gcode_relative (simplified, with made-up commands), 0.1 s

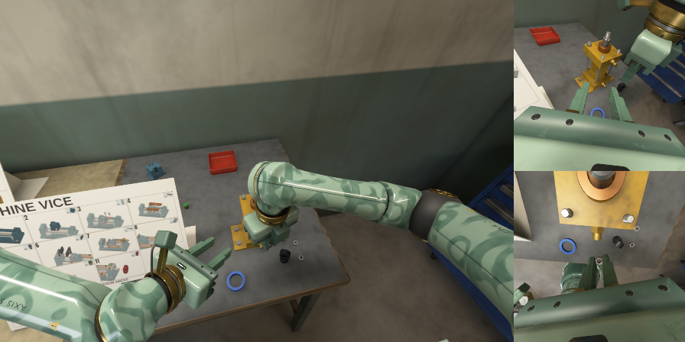R 378 -106 130, 0 0 -100, 31 -95 0, 12. L 366 15 174, 62 -62 -49, -70 -71 0, 36. Base. Head -13 44. Camera 126 -18 620, 71 -16 -69, -22 -98 0

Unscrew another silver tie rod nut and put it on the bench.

T1 G91 G1 X-4.6 Y0.9 Z-18.8 A-0.4 B0.3 C-10.8 S8.1
